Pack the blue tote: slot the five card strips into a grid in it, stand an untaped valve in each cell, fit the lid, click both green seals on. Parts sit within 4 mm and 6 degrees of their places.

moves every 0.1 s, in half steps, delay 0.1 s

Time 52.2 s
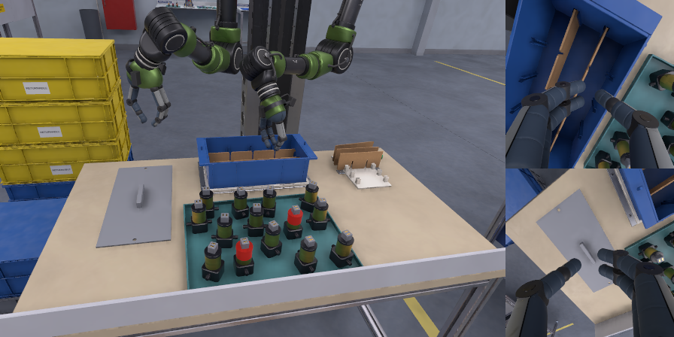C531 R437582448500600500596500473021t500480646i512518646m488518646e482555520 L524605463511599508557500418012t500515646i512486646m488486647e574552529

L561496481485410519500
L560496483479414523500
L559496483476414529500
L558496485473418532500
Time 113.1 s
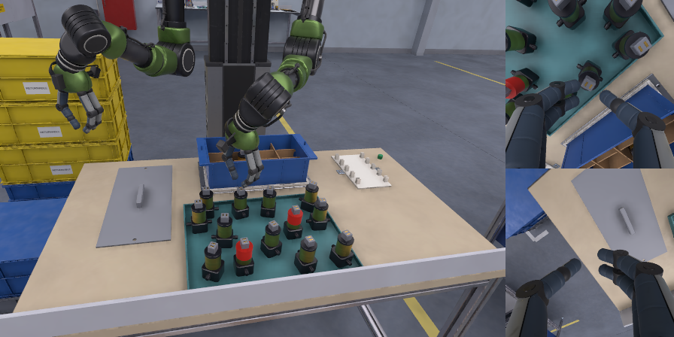C531 R399582434500600500596500473021t500480646i512518646m488518646e444555506 L500608419502600497424504565025t500522645i512479647m488479647e541546491

L501534502498502499500
L503532503
L501526502
L501518502
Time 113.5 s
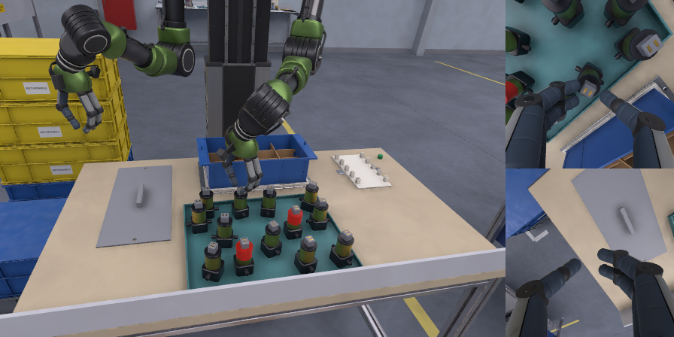C531 R399582434500600500596500473021t500480646i512518646m488518646e444555506 L500613419503600496425504565025t500522645i512479647m488479647e540546491

L501508502500500500500
hold
hold
Lt500496500i500505500m500504500
Lt500495500m500505500
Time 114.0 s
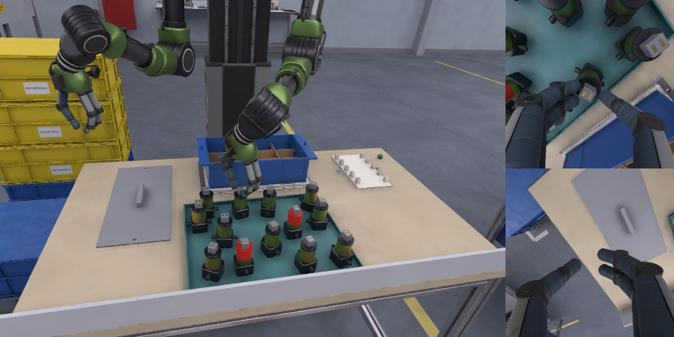C531 R399582434500600500596500473021t500480646i512518646m488518646e444555506 L500615419503600496425504566025t500521645i512480647m488480647e540546491

Lt500495500i500506500m500505500
Lt500495500i500506500m500505500
Lt500495500i500506500m500505500
Lt500499500i500501500m500505500
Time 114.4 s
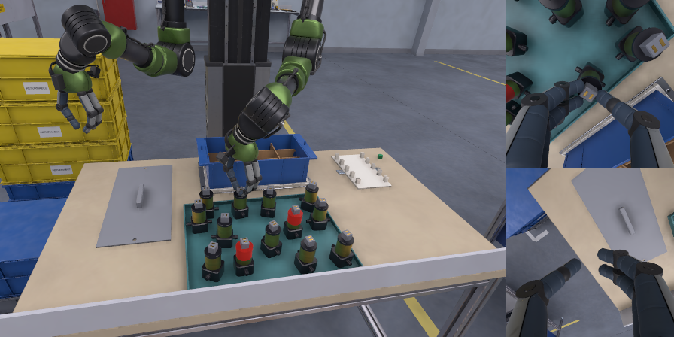C531 R399582434500600500596500473021t500480646i512518646m488518646e444555506 L500615419503600496425504566013t500516646i512485648m488486647e540546491

Lt500501500m500505500
Lm500505500
Li500501499m500505500
Lm500506500
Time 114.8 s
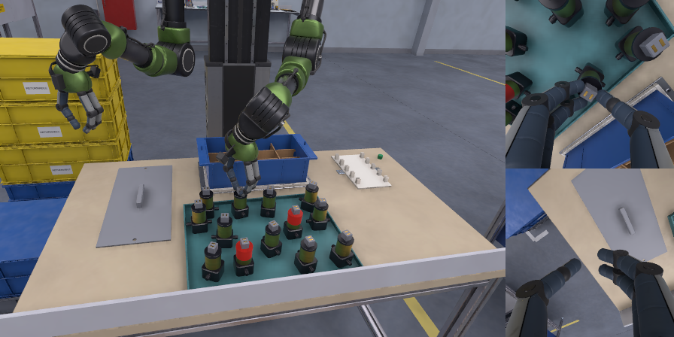C531 R399582434500600500596500473021t500480646i512518646m488518646e444555506 L500615419503600496425504566012t500517646i512485648m488491647e540546491

Lt500493497i500507497m500504498
Lt500486495i500512496m500507496
L501496502t500487495
L501476502i500512496
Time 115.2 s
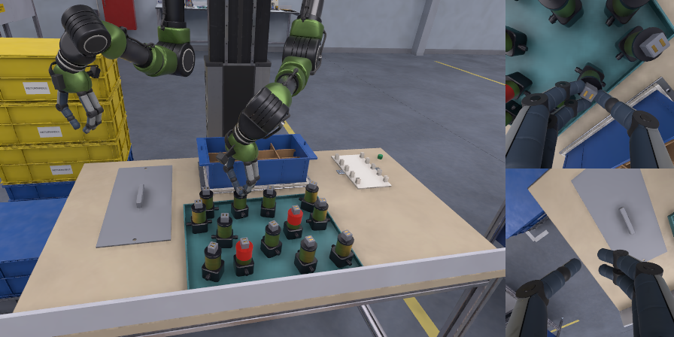C531 R399582434500600500596500473021t500480646i512518646m488518646e444555506 L500615419503600496425504566006t500513645i512485647m488496645e540546491

L503450505i500514495
L506412510500492500500
L512388524500482500500t500490496
L522392547500460500500t500488495i500516494m500504498
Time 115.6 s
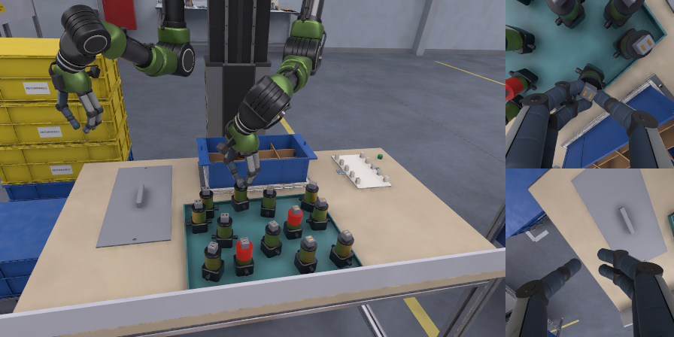C531 R399582434500600500596500473021t500480646i512518646m488518646e444555506 L500607420503600496423505564005t500513645i512485647m488497645e541546492

L535414571499440498500t500486494i500517493m500505498
L543440588499424498500i500518492m500506497
L547456595499418498500
L546464597501416498500m500505498
